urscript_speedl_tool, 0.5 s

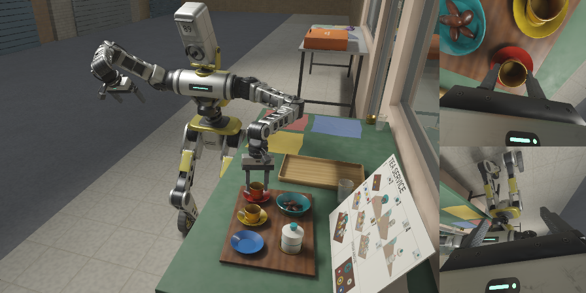R -374 490 1397, 34 81 49, -91 14 39, 110. L 135 693 1040, 0 98 -18, -100 0 0, 53. Base. Camera 755, 0 45 89, 100 0 0

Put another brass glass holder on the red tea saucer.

speedl(in_tool([0.000, 0.000, 0.000, 0.00, 0.00, 0.00]), a=5) # right
rq_move(0) # right
speedl(in_tool([-0.002, -0.001, 0.009, 0.00, 0.00, 0.00]), a=5) # left
rq_move(142) # left
set_base([0.000, 0.000, 0.000])
